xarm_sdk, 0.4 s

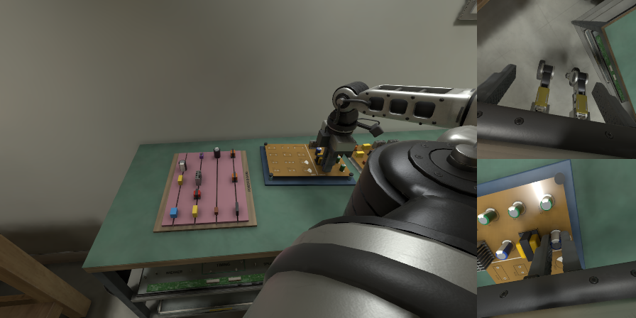R 191 -583 870, 0 0 -100, -65 76 0, 14. L 388 113 1022, 0 0 -100, 0 -100 0, 110. Base. Head -50 40. Camera 95 -66 1274, 49 -59 -64, -77 -64 0
right.set_servo_cartesian([190.7, -582.9, 870.1, 180.0, 0.1, -139.8])
right.set_gripper_position(110)
left.set_servo_cartesian([388.1, 112.6, 1021.8, -180.0, 0.0, 0.1])
left.set_gripper_position(850)
base.move(0.0, 0.0, 0.0)
head.move(-50.1, 39.6)

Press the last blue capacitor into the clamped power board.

right.set_servo_cartesian([190.7, -582.9, 875.1, 180.0, 0.1, -139.8])
right.set_gripper_position(226)
left.set_servo_cartesian([387.9, 113.2, 1022.1, -180.0, 0.0, 0.1])
base.move(-0.4, 0.1, 0.0)
